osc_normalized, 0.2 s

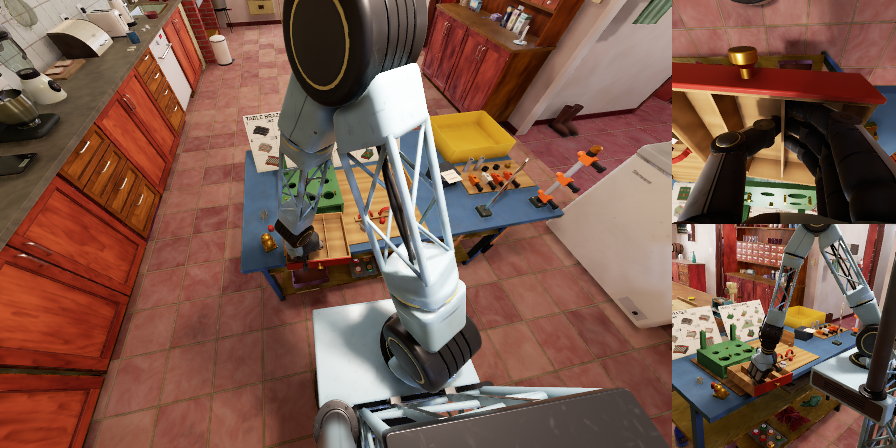R 455 245 70, 29 -5 -96, 2 100 -5, 0, tips 0 -12 176, 30 10 178, 0 10 178, -30 10 178. Base. Camera 11 194 861, 57 -8 -82, -14 -99 0

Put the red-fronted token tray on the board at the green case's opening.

[0.005, 0.001, -0.004, -0.006, -0.004, -0.007, 1.00, 0.000, 0.000, 0.000, 0.000, 0.000, 0.000, 0.000, 0.000, 0.000, 0.000, 0.000, 0.000, 0.000, 0.000, 0.000]
